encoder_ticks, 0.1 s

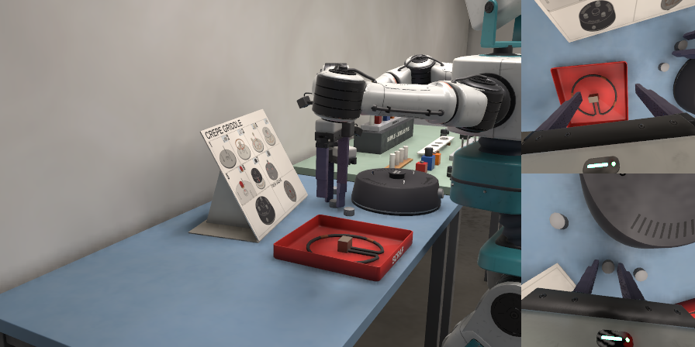R joints 96 2 -114 73 -76 69 0, 489 14 19, 0 0 -100, -92 39 0, 45. L joints 101 62 -95 125 98 -91 73, 364 248 138, 0 0 -100, 18 -98 0, 128. Torso joints 332. Base. Camera -293 1393 502, 59 -77 -25, -79 -61 0
3141,2075,747,2877,1180,2837,2046,45,3202,2755,970,3469,3160,1009,2879,128,332,0,0,2048

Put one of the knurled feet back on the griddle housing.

3136,2074,744,2874,1177,2833,2046,5,3202,2755,970,3469,3160,1009,2879,128,332,0,0,2048
